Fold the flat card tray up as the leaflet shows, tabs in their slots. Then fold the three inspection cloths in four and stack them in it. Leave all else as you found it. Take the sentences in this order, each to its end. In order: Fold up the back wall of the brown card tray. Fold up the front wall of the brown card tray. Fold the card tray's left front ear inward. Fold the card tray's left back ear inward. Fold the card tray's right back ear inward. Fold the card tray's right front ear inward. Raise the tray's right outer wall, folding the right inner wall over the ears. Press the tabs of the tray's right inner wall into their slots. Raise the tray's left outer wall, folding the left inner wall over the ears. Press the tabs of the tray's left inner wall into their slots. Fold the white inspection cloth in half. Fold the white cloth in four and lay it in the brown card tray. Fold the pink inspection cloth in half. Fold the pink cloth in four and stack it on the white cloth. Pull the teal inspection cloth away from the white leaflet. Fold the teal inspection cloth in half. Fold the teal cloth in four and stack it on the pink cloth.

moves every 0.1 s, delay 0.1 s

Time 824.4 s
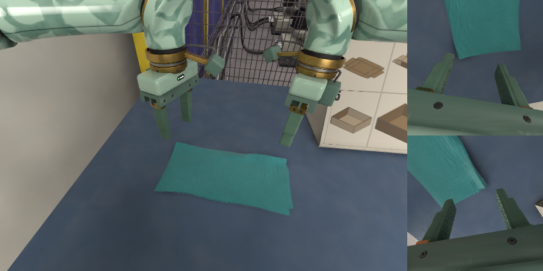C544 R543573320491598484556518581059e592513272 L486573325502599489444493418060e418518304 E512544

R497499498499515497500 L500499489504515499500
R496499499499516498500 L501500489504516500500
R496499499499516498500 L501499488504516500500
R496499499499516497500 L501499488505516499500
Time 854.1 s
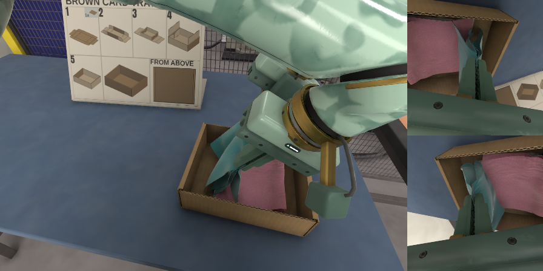C544 R521566320453588494586545478003e597521272 L516568298460588527414454522003e468496290 E512544

R524520493 L524520494
R521521494 L521521494500500498500
R518521495500500498500 L518521495
R514521495499500497500 L514521496500501497500
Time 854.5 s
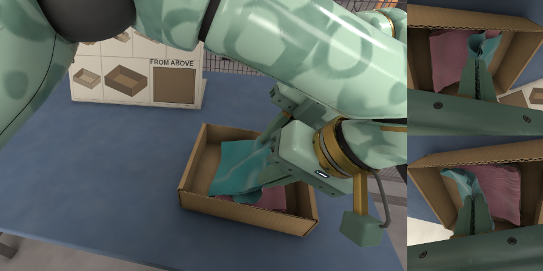C544 R531575317453588494587545478003e606526267 L526577295461588527413455522003e479503289 E512544

R511519496 L510519496
R506511498500500499500 L506511498500500498500
hold
L499499499
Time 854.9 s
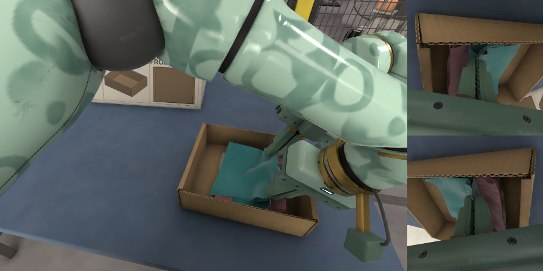C544 R535582316455589493588543477003e609529266 L530584294464589527412458522003e483509289 E512544

hold
hold
R503500499 L504500498
R505500498 L508500497
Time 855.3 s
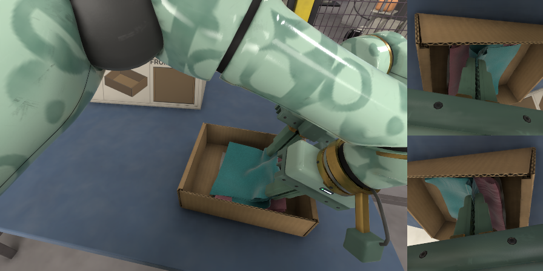C544 R536582316455589494588542478003e609529266 L530584294464589527412458522003e483509289 E512544

R507501497 L510501497
R506501497 L509501497
L505501498
R501500499
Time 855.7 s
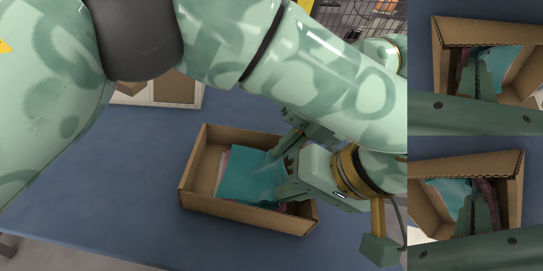C544 R538582315455589494588542477003e610530264 L534584293464589527412458522003e487510287 E512544

hold
hold
R501487499499500495500 L499487500499500496500
R502475499498500490500 L498476500497500491500
R500471500497500488500 L496472500496500488500e470488515
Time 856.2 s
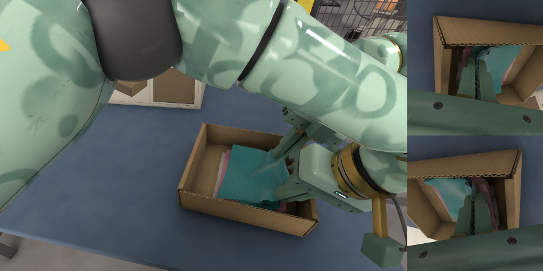C544 R539581315458590493589540477003e609528264 L534582293466590527411460522003e485509288 E512544

R499474500496500487500 L497474500497500487500e470493516
R499475500496500487500 L499475500497500487500e471493513
R499473500497500487500 L499475499496500487500
R501474499497500486500 L500475499496500487500
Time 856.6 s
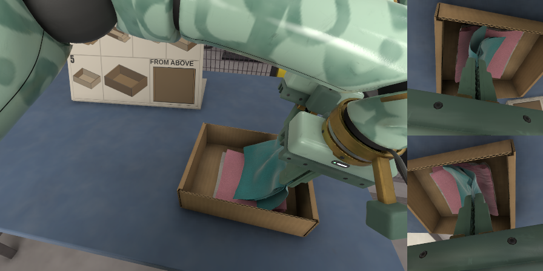C544 R539569315475596488595521476003e601515268 L534571293485596522405479524003e472505294 E512544

R502477499497499486500 L502477499497500487500
R503477499497499487500 L504477498497500487500
R504477499496500487500 L504478498496500487500
R505482498497500487500 L505482498496500488500
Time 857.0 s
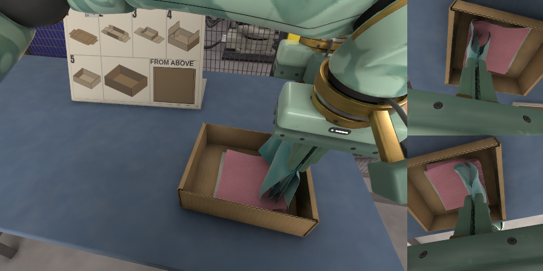C544 R540558315495599483597501476003e590504269 L534560293504598517403500524003e462503298 E512544

R506488498497500488500 L506488498497500489500
R507489498497500489500 L507490497497500489500
R507490498498500489500 L506491497497500489500
R506497498498500488500 L505496498497500489500
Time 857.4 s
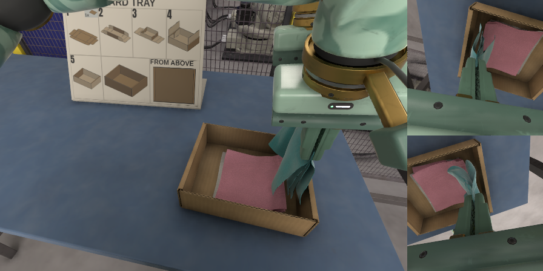C544 R542552314513597478595482476003e579497269 L537554292521597512405518524003e455505301 E512544

R505503498497500488500 L505502498497501489500
R505506498497500489500 L505505498497501488500
R505506498497500490500 L505505498498500489500
R503507498498500492500 L503507498498500492500
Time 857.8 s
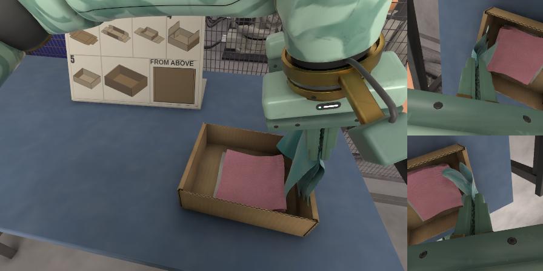C544 R545553314529592475591465477003e572495270 L539554292538592508409535523003e449512305 E512544

R501509499499500495500 L502508499499500495500
R501510499499500496500 L501508499499500497500
R501509499499500497500 L501508499499500497500
R500505499500500498500 L500505499
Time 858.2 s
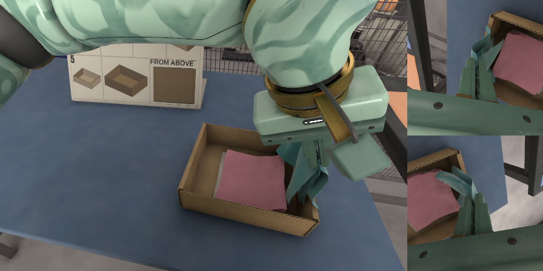C544 R546557313538588472587456478003e568497271 L540558292546589506413544522003e446518307 E512544

hold
hold
hold
hold
